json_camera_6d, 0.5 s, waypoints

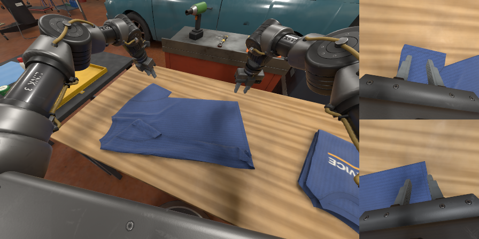R 313 -149 695, 1 50 87, 100 7 -6, 37. L -161 -260 781, 22 35 91, 82 44 -37, 35. Base. Head 12 52. Camera 560, 0 -62 -78
{"right": {"position": [0.313, -0.149, 0.695], "rotation": [0.090, -0.863, 0.497, 0.996, 0.072, -0.056], "gripper": 0.037}, "left": {"position": [-0.161, -0.260, 0.781], "rotation": [0.526, -0.829, 0.191, 0.821, 0.437, -0.367], "gripper": 0.035}, "base": [0.000, 0.000, 0.000], "head": [0.202, 0.899]}

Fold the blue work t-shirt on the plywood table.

{"right": {"position": [0.316, -0.163, 0.703], "rotation": [0.084, -0.874, 0.478, 0.996, 0.066, -0.054], "gripper": 0.037}, "left": {"position": [-0.159, -0.275, 0.792], "rotation": [0.541, -0.832, 0.118, 0.800, 0.467, -0.376], "gripper": 0.035}, "base": [0.000, 0.000, 0.000], "head": [0.201, 0.899]}
